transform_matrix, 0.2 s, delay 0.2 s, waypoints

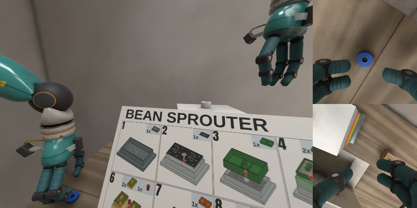R 475 -269 322, 0 0 -100, 36 -93 0, 33, tips 0 -26 145, 12 24 147, -12 25 147. L 419 244 45, 0 0 -100, 98 22 0, 39, tips 0 31 132, 12 -25 130, -12 -25 130. Base. Camera 201 4 312, 98 5 -20, 5 -100 0
right matrix: 0.932 0.363 -0.005 0.475 0.363 -0.932 0.000 -0.269 -0.004 -0.001 -1.000 0.322; gripper: 0.033; thumb: 0.000 -0.026 0.145; index: 0.012 0.024 0.147; middle: -0.012 0.025 0.147
left matrix: -0.217 0.976 -0.001 0.419 0.976 0.217 -0.003 0.244 -0.003 -0.001 -1.000 0.045; gripper: 0.039; thumb: 0.000 0.031 0.132; index: 0.012 -0.025 0.130; middle: -0.012 -0.025 0.130
base: 0.000 0.000 0.000

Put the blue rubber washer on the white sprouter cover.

right matrix: 0.932 0.364 -0.001 0.475 0.364 -0.932 -0.003 -0.269 -0.002 0.003 -1.000 0.322; gripper: 0.034; thumb: 0.000 -0.024 0.145; index: 0.012 0.025 0.146
left matrix: -0.225 0.974 0.001 0.420 0.974 0.225 -0.003 0.245 -0.003 0.000 -1.000 0.034; gripper: 0.038; thumb: 0.000 0.028 0.129; index: 0.012 -0.027 0.130; middle: -0.012 -0.027 0.131
